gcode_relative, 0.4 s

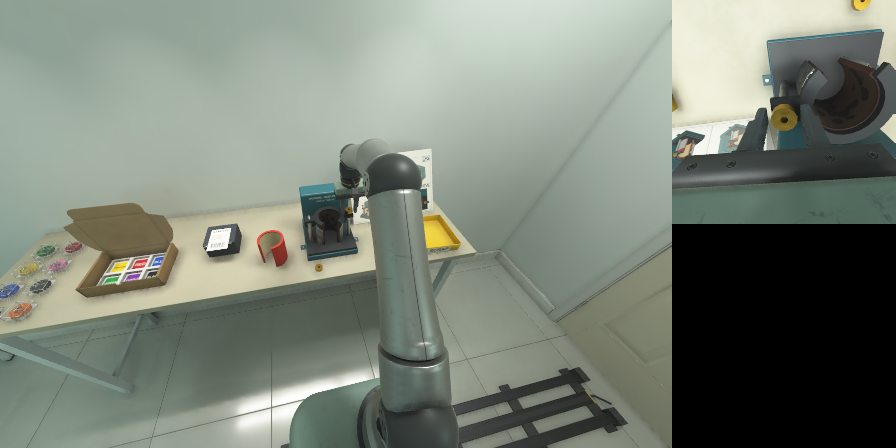R 674 -51 179, 1 0 -100, 0 100 0, 38. Base. Head -11 43. Camera 13 134 742, 72 -14 -68, -20 -98 0

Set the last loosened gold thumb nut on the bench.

G91 G1 X0.0 Y-0.1 Z0.0 A0.5 B0.0 C-51.0 S38.2
